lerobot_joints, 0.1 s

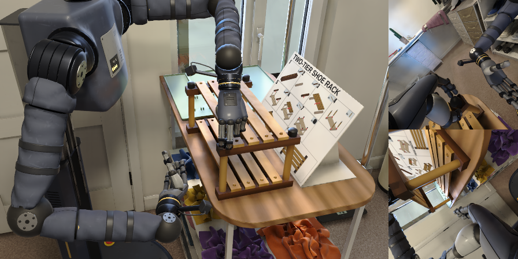R joints -14 32 -14 99 119 -79 55, 291 -99 128, -30 77 56, 24 63 -74, 96, tips 15 -12 123, 21 106 124, 4 106 125, -13 107 122, -28 104 102. L joints 90 19 -101 105 84 -43 7, 431 -91 201, 0 0 -100, -15 99 0, 33, tips 15 -23 124, 24 -70 125, 6 -71 126, -9 -40 62, -21 -39 57. Torso joints 817. Base. Camera 461 -967 806, -11 83 -55, 99 12 -1
{"right_j1.pos": -13.8, "right_j2.pos": 31.5, "right_j3.pos": -13.7, "right_j4.pos": 98.9, "right_j5.pos": 119.5, "right_j6.pos": -78.9, "right_j7.pos": 54.9, "right_grip.pos": 100, "right_thumb_x.pos": 15.0, "right_thumb_y.pos": -12.1, "right_thumb_z.pos": 123.0, "right_index_x.pos": 21.1, "right_index_y.pos": 105.7, "right_index_z.pos": 124.2, "right_middle_x.pos": 4.0, "right_middle_y.pos": 106.4, "right_middle_z.pos": 125.3, "right_ring_x.pos": -12.5, "right_ring_y.pos": 106.7, "right_ring_z.pos": 121.6, "right_little_x.pos": -28.2, "right_little_y.pos": 104.4, "right_little_z.pos": 102.2, "left_j1.pos": 90.4, "left_j2.pos": 19.5, "left_j3.pos": -101.2, "left_j4.pos": 105.0, "left_j5.pos": 83.6, "left_j6.pos": -42.6, "left_j7.pos": 6.7, "left_grip.pos": 34, "left_thumb_x.pos": 14.5, "left_thumb_y.pos": -22.8, "left_thumb_z.pos": 124.0, "left_index_x.pos": 24.2, "left_index_y.pos": -70.1, "left_index_z.pos": 125.2, "left_middle_x.pos": 6.2, "left_middle_y.pos": -71.1, "left_middle_z.pos": 125.6, "left_ring_x.pos": -9.4, "left_ring_y.pos": -40.0, "left_ring_z.pos": 62.5, "left_little_x.pos": -20.8, "left_little_y.pos": -38.6, "left_little_z.pos": 56.8, "t1.pos": 816.6, "forward.pos": 0.0, "left.pos": 0.0, "turn_left.pos": 0.0}

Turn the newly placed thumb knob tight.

{"right_j1.pos": -13.9, "right_j2.pos": 31.5, "right_j3.pos": -13.7, "right_j4.pos": 98.9, "right_j5.pos": 119.4, "right_j6.pos": -78.9, "right_j7.pos": 54.9, "right_grip.pos": 100, "right_thumb_x.pos": 14.9, "right_thumb_y.pos": -12.0, "right_thumb_z.pos": 123.1, "right_index_x.pos": 21.1, "right_index_y.pos": 105.6, "right_index_z.pos": 124.3, "right_middle_x.pos": 3.9, "right_middle_y.pos": 106.3, "right_middle_z.pos": 125.3, "right_ring_x.pos": -12.6, "right_ring_y.pos": 106.7, "right_ring_z.pos": 121.6, "right_little_x.pos": -28.2, "right_little_y.pos": 104.3, "right_little_z.pos": 102.2, "left_j1.pos": 91.1, "left_j2.pos": 19.8, "left_j3.pos": -100.5, "left_j4.pos": 105.5, "left_j5.pos": 84.4, "left_j6.pos": -43.3, "left_j7.pos": 6.7, "left_grip.pos": 35, "left_thumb_x.pos": 14.7, "left_thumb_y.pos": -22.1, "left_thumb_z.pos": 124.0, "left_index_x.pos": 24.2, "left_index_y.pos": -70.2, "left_index_z.pos": 125.2, "left_middle_x.pos": 6.4, "left_middle_y.pos": -71.9, "left_middle_z.pos": 125.6, "left_ring_x.pos": -9.4, "left_ring_y.pos": -40.0, "left_ring_z.pos": 63.8, "left_little_x.pos": -20.9, "left_little_y.pos": -38.6, "left_little_z.pos": 58.2, "t1.pos": 816.6, "forward.pos": 0.0, "left.pos": 0.0, "turn_left.pos": 0.0}
